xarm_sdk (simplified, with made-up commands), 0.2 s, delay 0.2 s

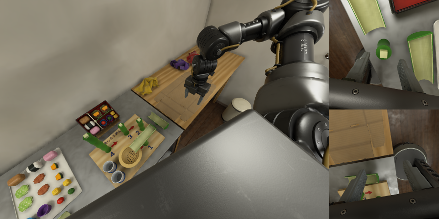R 380 -358 251, 0 0 -100, -93 -37 0, 70. L 97 517 101, 0 0 -100, 97 -23 0, 54. Base. Camera 113 -35 710, 50 -28 -82, -49 -87 0
right.set_servo_cartesian([379.9, -358.0, 251.3, -180.0, 0.1, -68.3])
right.set_gripper_position(540)
left.set_servo_cartesian([97.2, 517.3, 100.6, 179.9, -0.1, 76.7])
left.set_gripper_position(416)
base.move(0.0, 0.0, 0.0)

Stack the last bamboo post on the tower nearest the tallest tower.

right.set_servo_cartesian([379.7, -357.8, 251.3, -180.0, 0.0, -68.4])
left.set_servo_cartesian([96.2, 517.9, 83.1, 179.9, -0.1, 76.6])
base.move(-0.1, 0.0, 0.0)
